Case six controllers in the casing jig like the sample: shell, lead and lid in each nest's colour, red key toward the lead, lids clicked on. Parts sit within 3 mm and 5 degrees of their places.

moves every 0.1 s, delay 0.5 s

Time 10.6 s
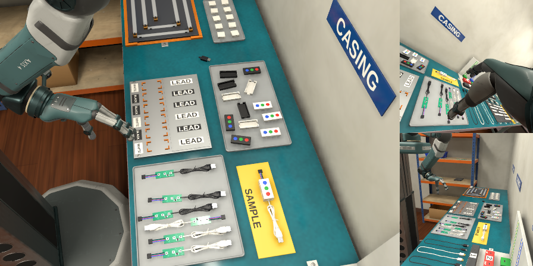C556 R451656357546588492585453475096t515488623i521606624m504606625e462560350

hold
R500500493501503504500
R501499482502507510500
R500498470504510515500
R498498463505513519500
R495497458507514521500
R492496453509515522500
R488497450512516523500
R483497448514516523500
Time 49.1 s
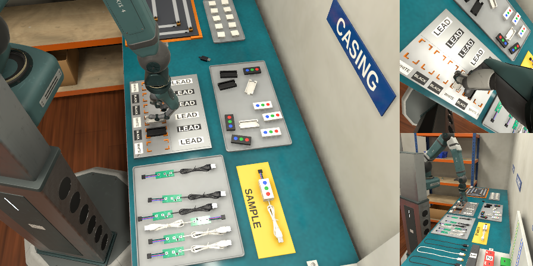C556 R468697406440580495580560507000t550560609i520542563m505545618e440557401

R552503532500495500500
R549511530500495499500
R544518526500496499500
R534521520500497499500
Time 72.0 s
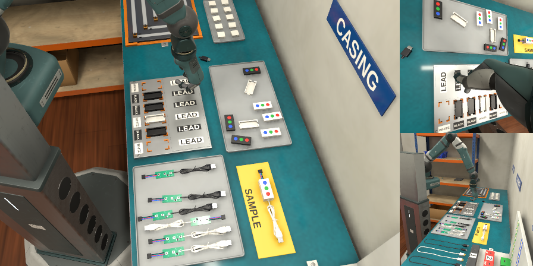C556 R490693432456580541558560445000t551560610i520542563m505545618e444562412

R550518509500539500500
R539521507500533499500
R527519505500525499500
R514511503500514499500
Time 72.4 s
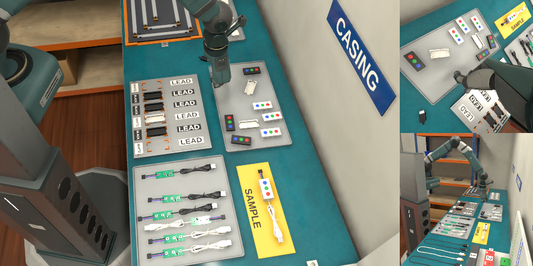C556 R517694438489580559513560421000t551560610i520542563m505545618e453573414

R505504501
hold
hold
Rt502500498m500501500
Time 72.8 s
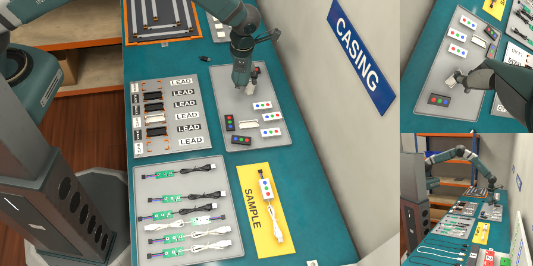C556 R536702441518580557474560424000t551560610i520542563m505545618e461589417

hold
hold
hold
hold
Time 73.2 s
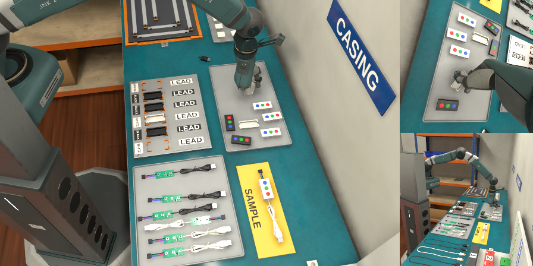C556 R537703441521580556471560425000t551560610i520542563m505545618e461591417

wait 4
R502503502t500498501
R503507504
R502510503
R500512501
R500510500t500499500
R500508500
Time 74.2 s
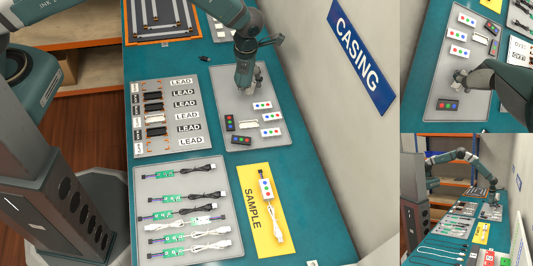C556 R537703441521580556472560425000t553560608i520542563m505546618e462592417

R500504500
hold
hold
Rt494505499
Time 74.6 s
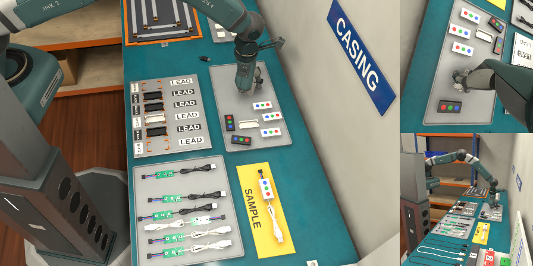C556 R538708442521580556472560425000t553558609i520542563m505546618e463595418

hold
Rt494504500
Rt495502500
Rt495501501m500501501
R500502501t495501501
Rt495501501
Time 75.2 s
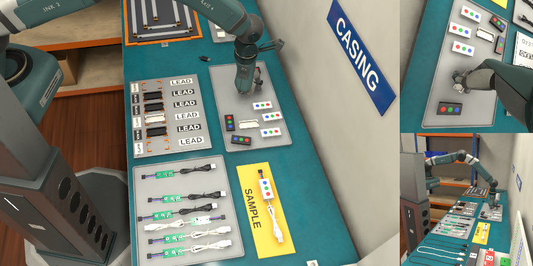C556 R538708442521580556471560425000t550560609i520542563m505544616e463596418

hold
Rt496500501
hold
Rt496499501
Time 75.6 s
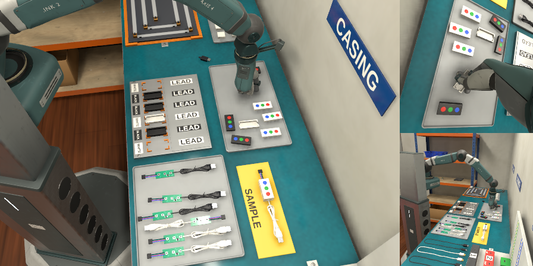C556 R538708442521580556472560425000t545562609i520542563m505544617e463596418

hold
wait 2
R499501501
R499500501
hold
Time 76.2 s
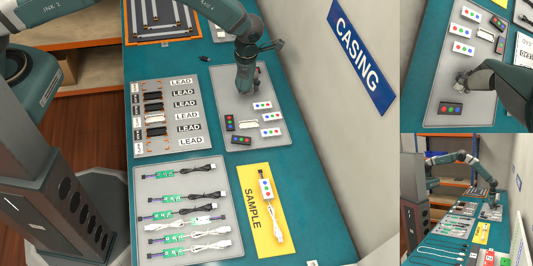C556 R538708442521580556472560425000t543562609i520542563m505544617e463596418

R499499500t497501500
R500498500
R500496500
R500493500t496502500
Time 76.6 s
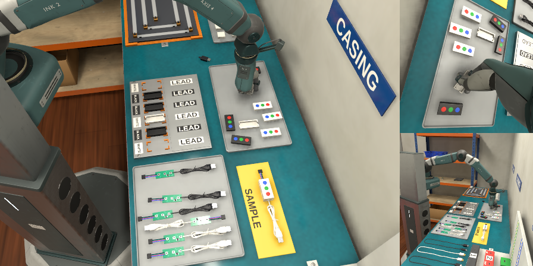C556 R538708442521580556472560425000t543561609i520542563m505544617e463596418

R500490500m500499500
R500489500
R500492500
hold
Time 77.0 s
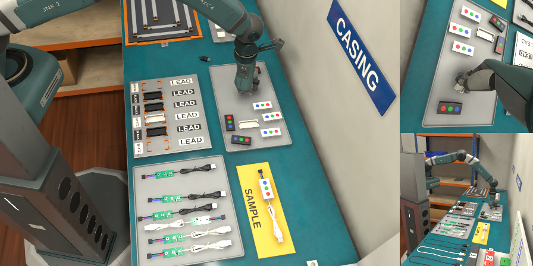C556 R538708442521580556472560425000t543561610i520542563m505545617e463595418

hold
hold
R488490500500489500500t498501500
R474479499500477500500
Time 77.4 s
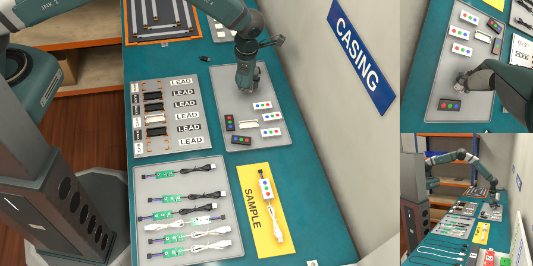C556 R538704442521580556472560425000t542562610i520542563m505545618e462592418

R459474499500467500500
R447478499500460500500
R439487499500456500500
R436495498500454500500
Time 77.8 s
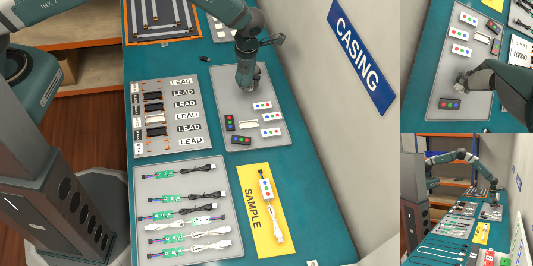C556 R536702442517580557476560424000t542562610i520542563m505544618e461590417

R436499498500454501500
R437500499499454501500
R437501499500453501500
R438502499500454501500
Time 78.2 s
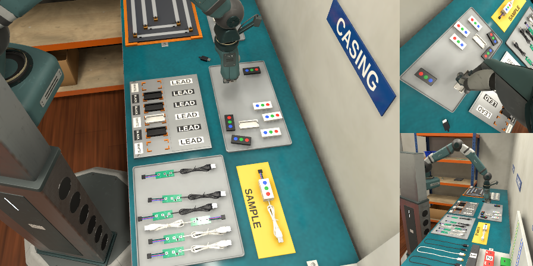C556 R513693442485580558521560423000t542562610i520542563m505544618e451571416

R443510500500456500500
R450519500500458500500
R462523500500465501500
R474521500500474501500
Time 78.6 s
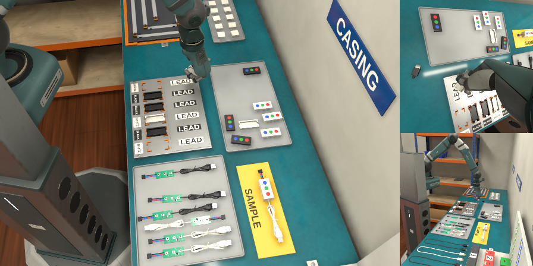C556 R484693440451580534566560455000t542562610i520542563m505544618e441561416

R487513500500486500500
R496505500
hold
hold
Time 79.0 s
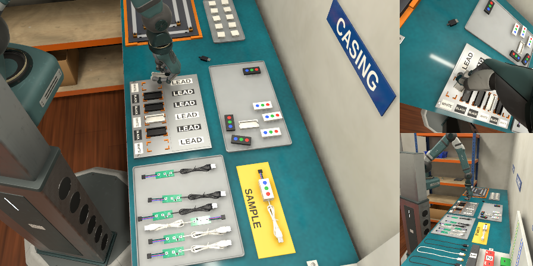C556 R462700438440580500580560501000t542562610i520542563m505544618e438559421

hold
hold
hold
R500505500
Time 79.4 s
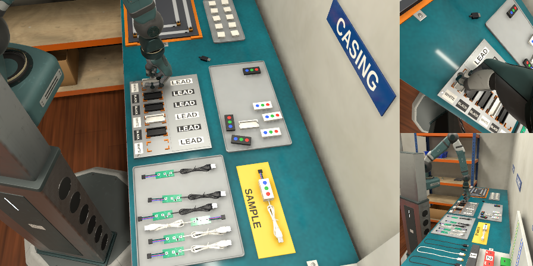C556 R458703438441580492579560510000t542562610i520542563m505544618e439561422

R500510500
R500509500
R500505500
hold
R500502499
hold
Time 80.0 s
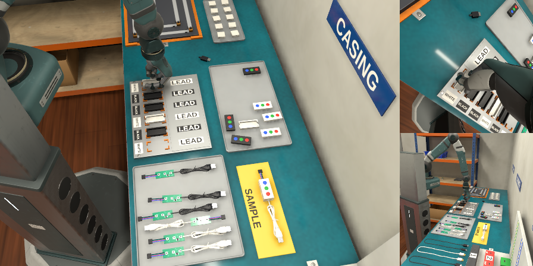C556 R458706438441580492579560510000t542562610i520542563m505544618e441563423

hold
hold
hold
hold
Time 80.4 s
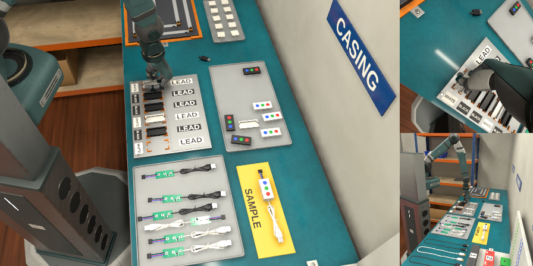C556 R458707438441580493580560510000t543561610i520542563m505543617e442564423

Rt501502499
hold
hold
Rt501502498
hold
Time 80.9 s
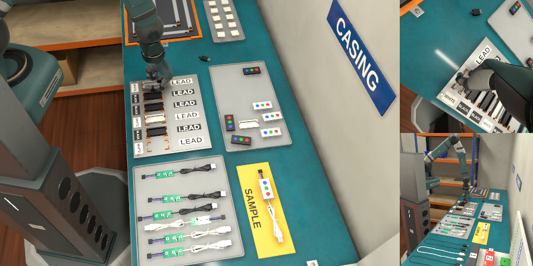C556 R458707438441580493580560510000t543561610i520542563m505543617e442564423

hold
R500500500t501501499
hold
Rt501501499
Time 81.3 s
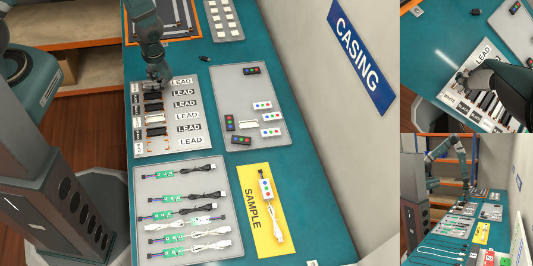C556 R458707437441580493580560510000t545562610i520542563m505544617e442564423

Rt501501499
hold
Rt501500500
Rt503500499
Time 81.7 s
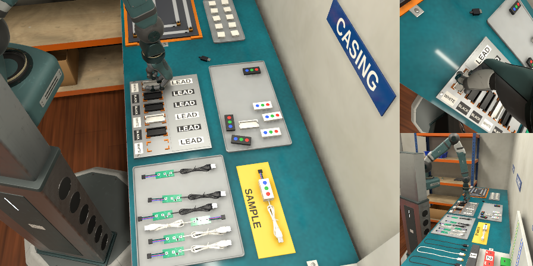C556 R458707437441580493580560510000t546562608i520542563m505543617e442564423

R501500498500499500500
R503498497
R502493498
R500489499
R499486500
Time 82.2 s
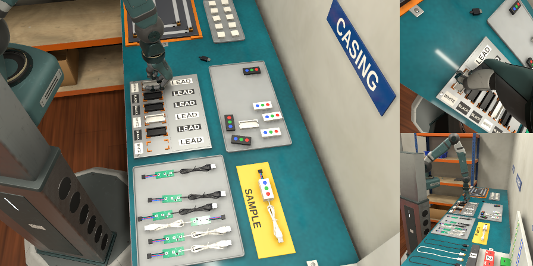C556 R458707437441580493579560510000t548563608i520542563m505543617e442564423

R502484500500503500500
R510484498500520501500
R517485496500538501500
R522487495500547500500
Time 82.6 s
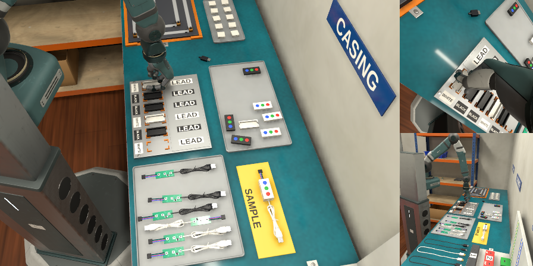C556 R459703436441580492579560511000t550563607i520542563m505544617e440562422

R524489496500548500500
R525492497500549500500
R526495497500549500500
R527498496500548500500
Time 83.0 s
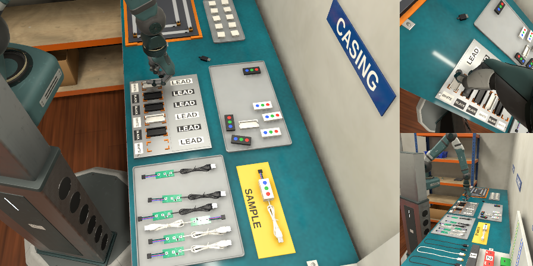C556 R463697436441580510579560487000t550563607i520542563m505544617e437558418

R529499497500548500500
R529500497500549500500
R530500497500549500500
R531500496500549500500
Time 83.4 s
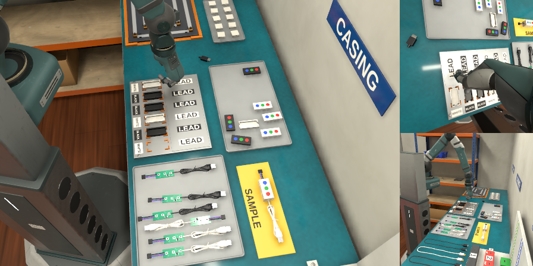C556 R474694436462580547550560438000t550563607i520542563m505544617e437557414

R531501496500548500500
R531500496500547500500
R529500496500544500500
R518500497500528500500
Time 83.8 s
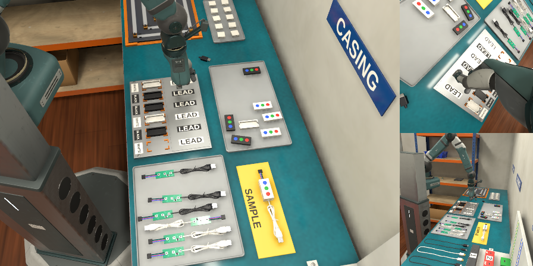C556 R489693435503580560496560420000t550563607i520542563m505544617e440559414

R506500499
hold
hold
B501500499
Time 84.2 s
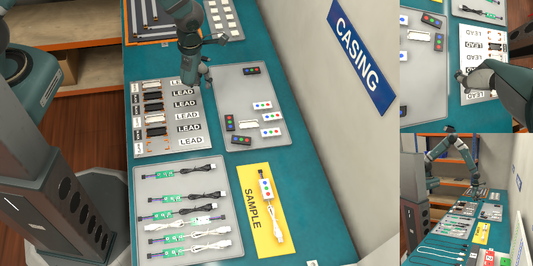C556 R504694433541580544445560442000t550563607i520542563m505544617e445564415

B508500491
B522500475
R501501501 B537499458
R501501501 B549498444
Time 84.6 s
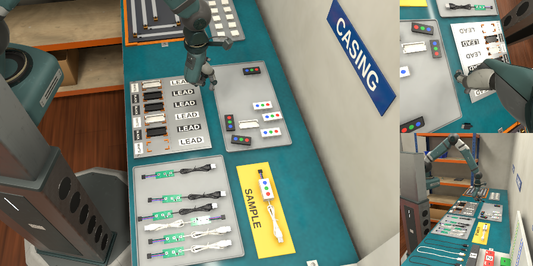C556 R506694433544580540440560447000t550563607i520542563m505544617e445564415

B556497437
B557497436
B553497440
B545498449
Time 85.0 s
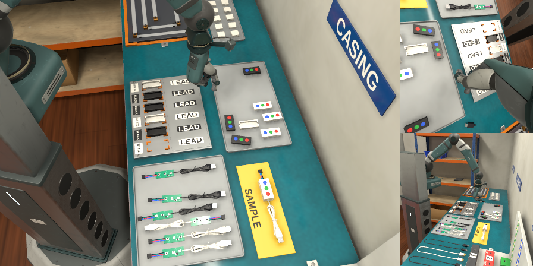C556 R510693432547580537437560451000t550563607i520542563m505544617e449564419

B534499463
B519499480
B507499489
R499499500 B506499484
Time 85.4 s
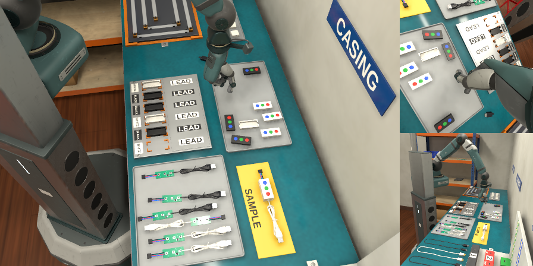C556 R524694430553580527429560463000t550563607i520542563m505544617e461564428

R500500500 B514499467
B522499450
R501501500 B527498440
B529498436
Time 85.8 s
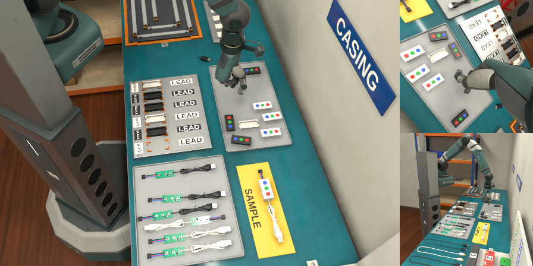C556 R530694429555580523426560469000t550563607i520542563m505544617e467564432

B529498439
B525498447
B519499458
B511499475
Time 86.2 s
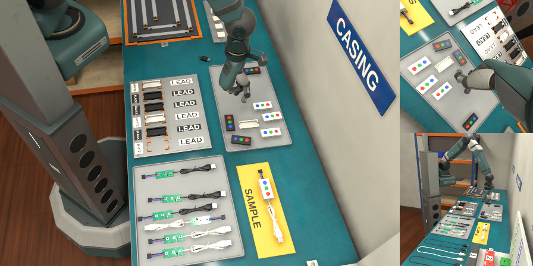C556 R534694415558580514422560482000t550563607i520542563m505544617e472564429

R500499500
R500499502
R500500501
hold
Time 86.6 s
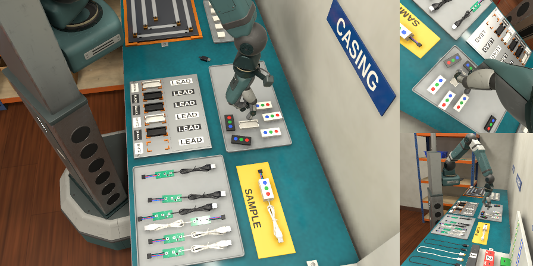C556 R537694403559580506420560493000t550563607i520542563m505544617e478564425

hold
hold
hold
hold
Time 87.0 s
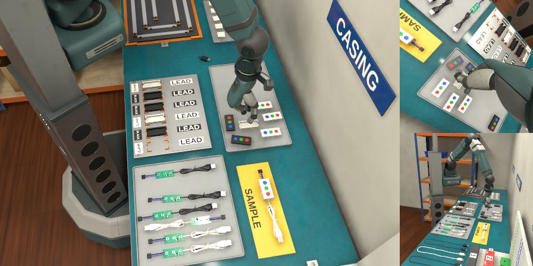C556 R537693402560580505420560494000t550563607i520542563m505544617e479564425

Rt503497502m500503501
hold
hold
hold
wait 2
